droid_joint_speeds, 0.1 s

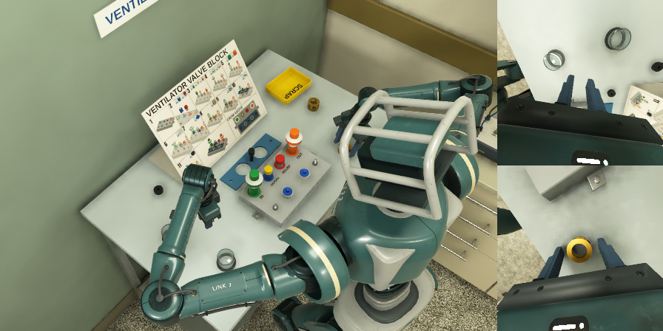R joints 84 70 -104 115 -89 63 -48, 387 -268 25, 1 25 -97, 100 0 1, 64. L joints 85 72 -78 123 -87 97 -42, 365 300 153, 0 0 -100, 100 -5 0, 24. Torso joints 407. Base. Camera -213 564 1299, 47 -33 -82, -59 -81 -1

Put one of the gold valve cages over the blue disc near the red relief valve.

[0.00, -0.01, -0.06, -0.01, -0.02, -0.06, 0.00, 0.42, -0.02, 0.00, -0.01, 0.01, -0.02, -0.02, 0.00, 0.78, 0.010, 0.000, 0.000, 0.00]
